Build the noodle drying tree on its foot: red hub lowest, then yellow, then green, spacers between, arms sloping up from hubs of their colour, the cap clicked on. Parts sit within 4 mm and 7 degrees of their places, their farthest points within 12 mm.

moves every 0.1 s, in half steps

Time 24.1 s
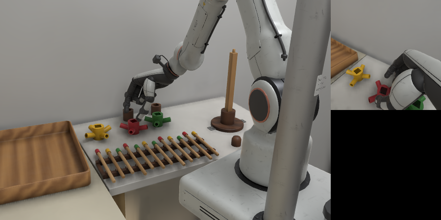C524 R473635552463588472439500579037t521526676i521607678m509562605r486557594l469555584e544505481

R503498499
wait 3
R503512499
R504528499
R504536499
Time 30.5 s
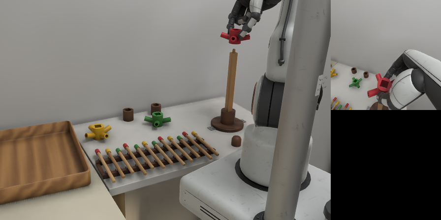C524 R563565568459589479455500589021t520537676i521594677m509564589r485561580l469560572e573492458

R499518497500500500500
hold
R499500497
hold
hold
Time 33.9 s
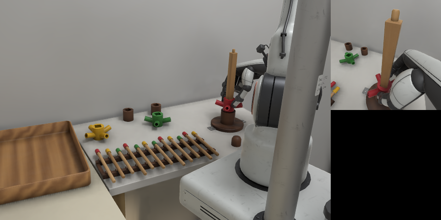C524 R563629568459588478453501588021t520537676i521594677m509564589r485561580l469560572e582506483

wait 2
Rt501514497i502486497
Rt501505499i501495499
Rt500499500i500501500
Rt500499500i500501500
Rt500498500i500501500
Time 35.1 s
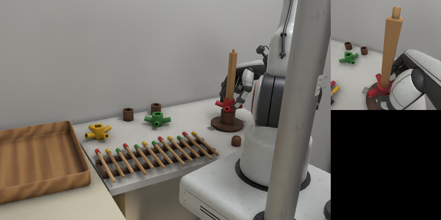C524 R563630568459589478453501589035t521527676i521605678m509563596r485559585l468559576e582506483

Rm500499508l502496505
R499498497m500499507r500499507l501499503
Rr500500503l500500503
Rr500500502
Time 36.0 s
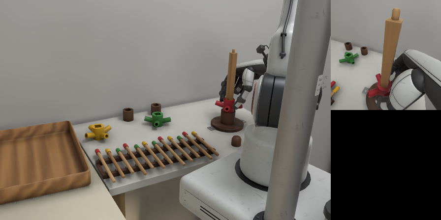C524 R563629568459589478453501588037t521526676i521607678m509562605r486557594l470555585e582506482

R507440504499506491500
R511424504497512482500
R514402502498518474500
R515390500498520466500
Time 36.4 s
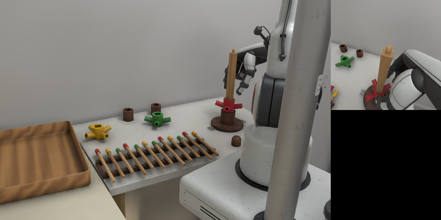C524 R566613569468592479462507592037t521526676i521607678m509562605r486557594l470555585e577497471

R504384499499522464500
R494392494497524468500
R480410492498526474500
R463426493496526480500
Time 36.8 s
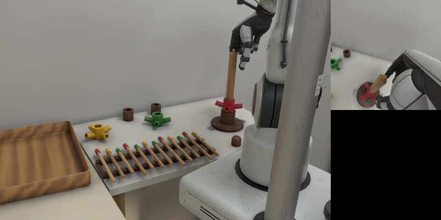C524 R566590568485597483483515597037t521526676i521607678m509562605r486557594l470555585e567489452

R444452497496526486500
R431476506497526491500
R427500513497528491500
R430516518499528491500
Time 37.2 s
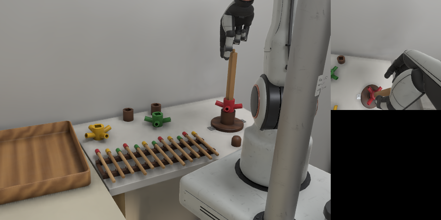C524 R553584569490598483505518598037t521526676i521607678m509562605r486557594l470555585e563488448

R431528519499528496500
R434534517501530498500
R436538518504534499500
R438542518506538500500
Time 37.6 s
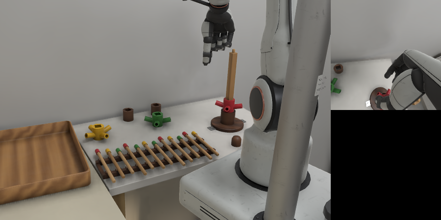C524 R538592574489598486529517594037t521526676i521607678m509562605r486557594l470555585e558490454

R440542517506538502500
R438544517507538504500
R438546518509542505500
R438546518511544504500
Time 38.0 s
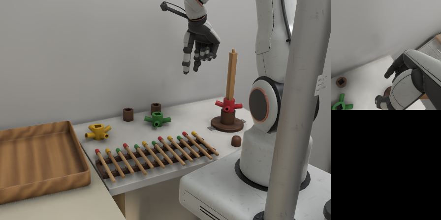C524 R524602579484598494555514582037t521526676i521607678m509562605r486557594l470555585e551493462

R436546518515544505500
R436548518517544507500
R436548516517544507500
R438546517519544508500
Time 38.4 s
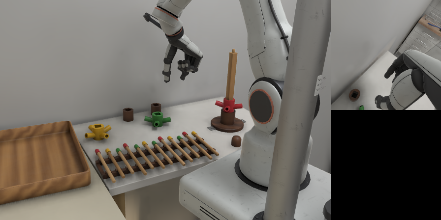C524 R510612584480597511579509561037t521526676i521607678m509562605r486557594l470555585e541499471

R441546515523544507500
R443546516523542507500
R448544513524538505500
R457542510522534503500
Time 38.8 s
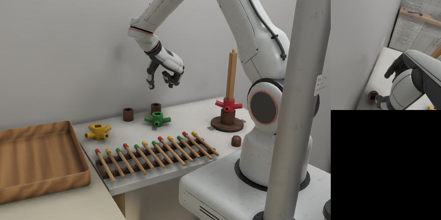C524 R497622589483593533594505534037t521526676i521607678m509562605r486557594l470555585e529509479

R471536506519528500500
R482532503515522498500
R492532500511514499500
R498534499505508497500
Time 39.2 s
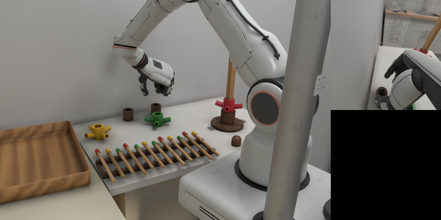C524 R493630590491588546598501518037t521526676i521607678m509562605r486557594l470555585e520518483

R500530500
R501524498
R503514497
hold
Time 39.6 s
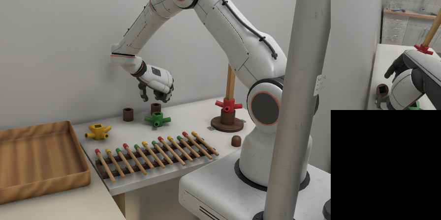C524 R493636590492588547599500516037t521526676i521607678m509562605r486557594l470555585e518521485

hold
hold
R501512503
R503526503501498503500
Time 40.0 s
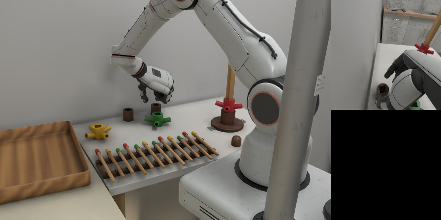C524 R493638591492588547599500517037t521526676i521607678m509562605r486557594l470555585e518522485

R504536501
R504536499
R502530501500500500500
R501522498
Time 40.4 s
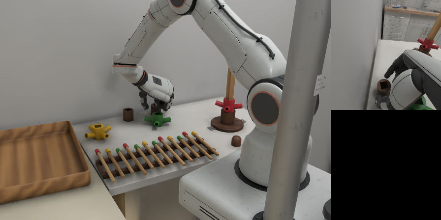C524 R493645591491588547598501517037t521526676i521607678m509562605r486557594l470555585e517526488

R501512498
hold
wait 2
R503498499t500505500i500496500
hold
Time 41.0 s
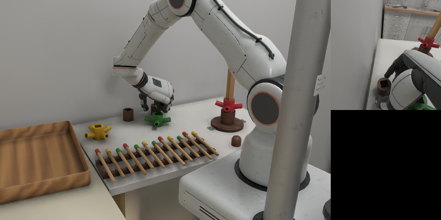C524 R493646591491588547598501517036t521527676i521606678m509562605r486557594l470555585e516527488

Ri500496500
Rt500504500i500496500
Ri500496500
Rt500503500i500496500
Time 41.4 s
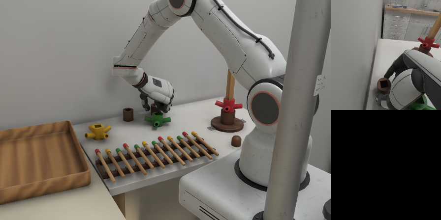C524 R493646591491588547598501517028t521532676i521601678m509562605r486557594l470555585e516527488

Rt500503500i500496500
Rt500503500i500496500
Rt500503500i500496500
Rt500503500i500496500
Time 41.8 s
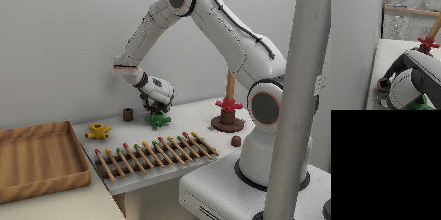C524 R493646591491588547598501517022t521535676i522596678m509562605r486557594l470555585e516527488

Rt500499500i499500500
Rt501505499i501494499m500500499r500500499l500501499
Rt501513497i502486496m500500496r500500496l501501496
Rt502520496i503481495m500500495
Rm500500495r500500496l501501496
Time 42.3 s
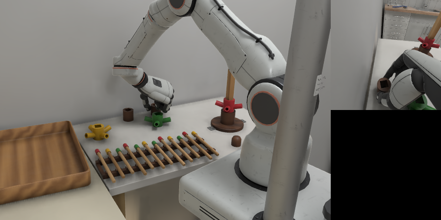C524 R493646591491588547598501517020t521537676i522594677m509562601r486557590l470556581e516527488

Ri502482495m500500495r500500496l501501496
Rm500500496r500501496
Rm500500496r500501496l500501497
Rm500500496r500501496l500501497
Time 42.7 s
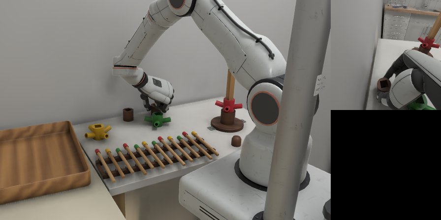C524 R493646591491588547598501517019t521537676i522594678m509562596r486558586l470557577e516527488

hold
Rm500500496r500501496l500501497
hold
R501490498m500501497r500501497l500501498
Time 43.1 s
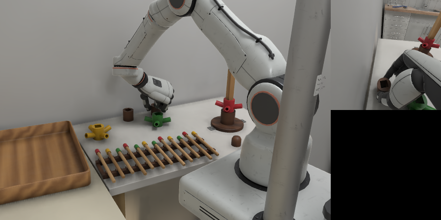C524 R493646591491588547598501517020t521537676i522594677m509562591r486558581l469559574e516527488

R501474498t501519495m500502498r499502498
R503456499501502503500
R505446497503504505500
R514438494502504507500
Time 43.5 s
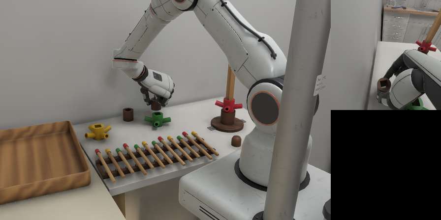C524 R493638591490587548599503516020t521537676i522594678m509564589r486560580l469559573e518522486

R531430489503504505500
R547424483501506503500
R557422478499506497500
R562422475497504495500
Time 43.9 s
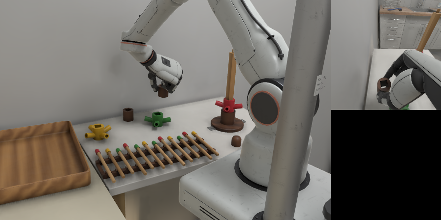C524 R502622588490586549599504513020t521537676i522594678m509564589r485560580l469559573e527510479

R566422476498504493500
R568422475498504493500
R566424475498504493500
R568422475500506494500
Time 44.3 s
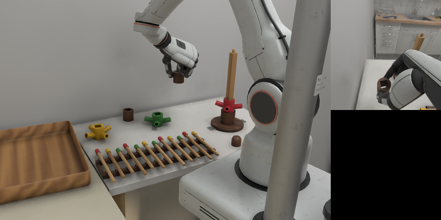C524 R517606582494587548599501510020t521537676i522594678m509564589r485560580l469559573e537500469

R568424477500506494500
R568424475500508494500
R568426475501508496500
R568424477501506496500
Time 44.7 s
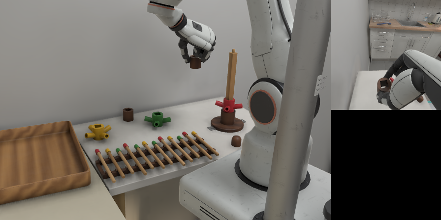C524 R531589577499587549600498506020t521537676i522594678m509564589r485560580l469559573e546493458

R570424476501508496500
R571424474501508496500
R569428473503508497500
R566434475501510496500
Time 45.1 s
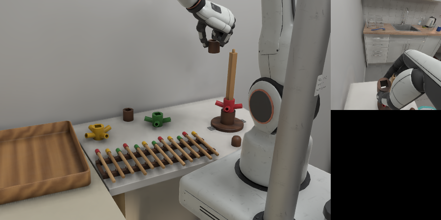C524 R547573572503586550600496501020t521537676i522594678m509564589r485560580l469559573e554488447

R562448475499510497500
R555460479496508499500
R548472481
R534482485497504503500
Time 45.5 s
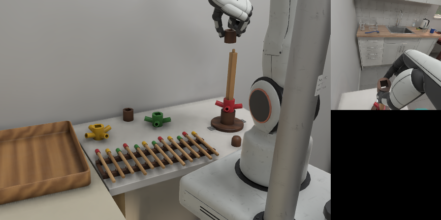C524 R559564567505587548600496497020t521537676i522594678m509564589r485560580l469559573e559487439

R520490489498506506500
R508502496500504506500
R503518499
R503528499
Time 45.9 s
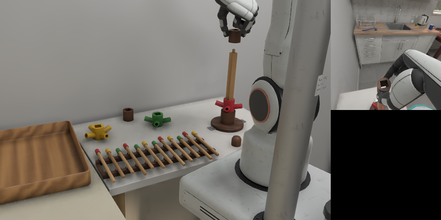C524 R562565565503588548600500494020t521537676i522594678m509564589r485560580l469559573e560486438

R501528498
R500518500
hold
Rt503519495r500501499
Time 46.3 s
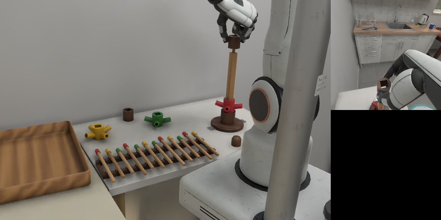C524 R562569566503588548600500494020t521537676i522594678m509564589r485560580l469559573e559487439

hold
hold
R504508501499500504500
R507518504498500506500
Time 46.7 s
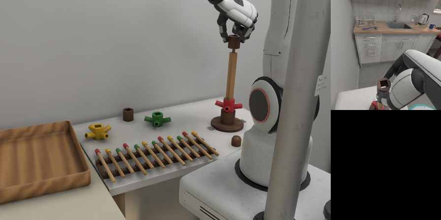C524 R562570566502588548600501494020t522537676i522594678m509564589r486560579l469559572e559487439

R505520504
R502514501501500503500
R501510498
R501508498
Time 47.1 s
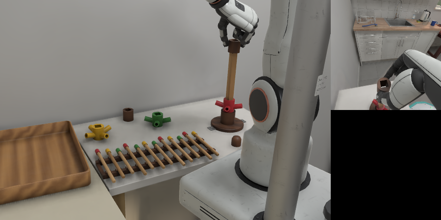C524 R562574566500588548600503494020t522537676i522594678m509564589r486561579l469559572e559487440

R501512498
R501514498
hold
hold
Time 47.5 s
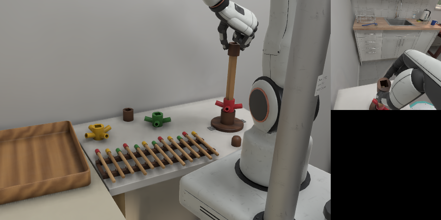C524 R562576566500588548600503494020t522537676i522594678m509564589r486561579l469559572e559487441

hold
R500514500
R500532500
R501552498
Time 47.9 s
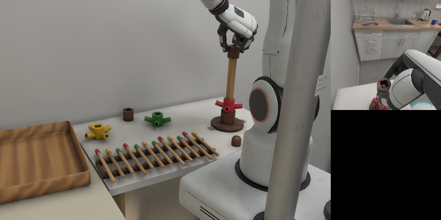C524 R562580566500588547600503494020t522537676i522594678m509564589r486561579l469559572e558487442

R501564498
R501574498
R501578498501500498500
R501580498
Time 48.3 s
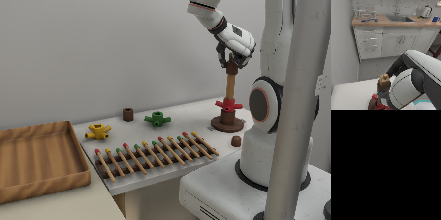C524 R562595567501588548600502494020t522537676i522594678m509564589r486561579l469559572e556488449

R499578497
R499572497
R499562496
R501548496
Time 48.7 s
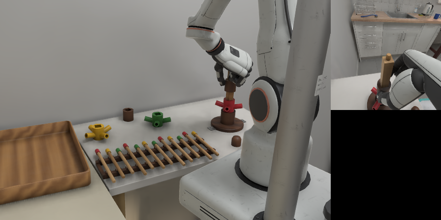C524 R562612567501588548600502494020t522538676i522594678m509564589r486561579l469559572e553491458

R501538496
R501526498
R499518497
R501508498
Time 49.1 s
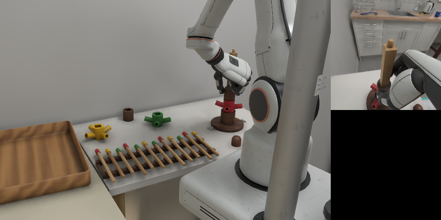C524 R562619566501588548600502494020t522538676i522594678m509564589r486561579l469559572e552493462

R501502498
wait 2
Rt500509498i501491498
Rt499500500i500499500
Rt500499500i500501500
Rt500499500i500501500
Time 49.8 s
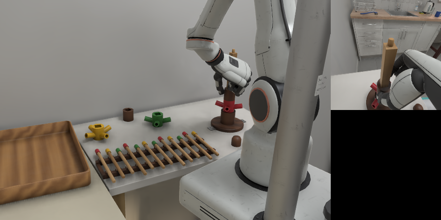C524 R562619566501588548600502494024t522535676i521597678m509564589r486561579l469559572e552493463

Rt500498500i500502500
Rt500498500i500502500
Rt500491500i500509500m500499506r500500504l501498503
Rm500499508r500498505l501497505
Ri500507500m499499508r500497510l501497508
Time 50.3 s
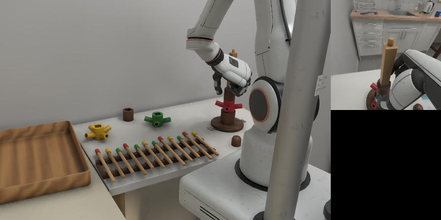C524 R562619566501588548600502494035t521527676i521605678m509563596r486559584l469557576e552493463

Rm499500508
Rm500499508r500500505l500500504
Rm500499506r500500503l500500502
Rm500500503r500500503l500500503
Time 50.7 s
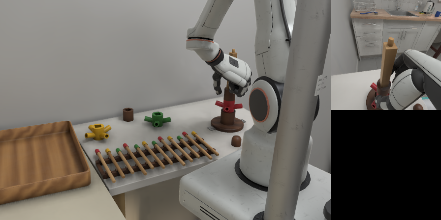C524 R562619566501588548600502494037t522526676i521607678m509562604r486558591l469556582e552493463

Rr500500503
Rm500500501r500500502l501500502
hold
R501490496
R500474494
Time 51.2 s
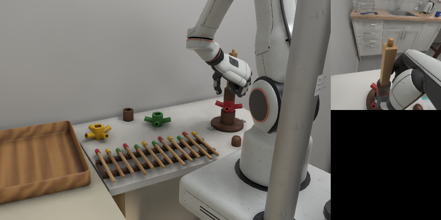C524 R562618566501588548600502494037t522526676i521607678m509562605r486558593l470556584e552493462

R500466494501500498500
R498468493501504498500
R495476490503510497500
R488484484506518495500
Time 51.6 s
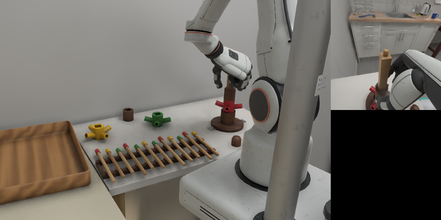C524 R562612565504587549600501491037t522526676i521607678m509562605r486558593l470556584e552491458

R476492476504522493500
R458496468502522494500
R434500463499518496500
R411506464497508497500
